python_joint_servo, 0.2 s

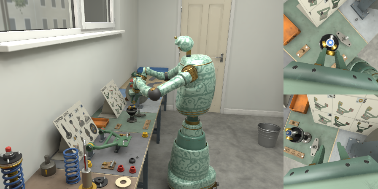R joints 51 40 -44 113 81 -102 -125, 528 -177 215, 43 23 -87, 47 -89 0, 40. L joints 70 36 -72 104 92 -85 -150, 510 87 194, 22 -36 -91, -84 -54 1, 29. Torso joints 333. Base. Camera 179 1991 838, 13 -95 -29, -99 -14 0
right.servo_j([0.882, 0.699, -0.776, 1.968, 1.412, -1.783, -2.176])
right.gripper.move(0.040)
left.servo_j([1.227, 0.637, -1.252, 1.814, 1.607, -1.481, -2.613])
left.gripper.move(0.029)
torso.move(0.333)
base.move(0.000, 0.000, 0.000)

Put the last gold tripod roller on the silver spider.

left.servo_j([1.219, 0.621, -1.240, 1.747, 1.641, -1.465, -2.751])
left.gripper.move(0.016)
